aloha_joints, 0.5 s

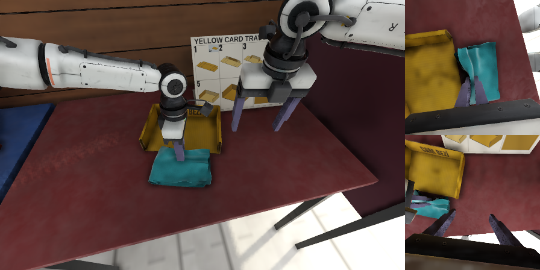R joints 106 37 -95 105 -82 90 -112, 458 -142 182, 10 0 -99, 0 -100 0, 100. L joints 101 18 -115 88 107 -71 -28, 459 71 43, -8 0 -100, -100 5 8, 12. Torso joints 329. Base. Head 0 49. Camera 148 0 495, 66 0 -75, 0 -100 0
[1.768, 0.312, -2.011, 1.542, 1.860, -1.239, -0.496, 0.09, 1.856, 0.645, -1.650, 1.833, -1.424, 1.564, -1.961, 0.78, 0.329, 0.000, 0.000, 0.000, -0.001, 0.850]

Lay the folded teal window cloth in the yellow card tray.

[1.749, 0.342, -2.003, 1.402, 1.849, -1.196, -0.658, 0.01, 1.856, 0.645, -1.650, 1.833, -1.424, 1.563, -1.961, 0.78, 0.329, 0.000, 0.000, 0.000, -0.002, 0.848]
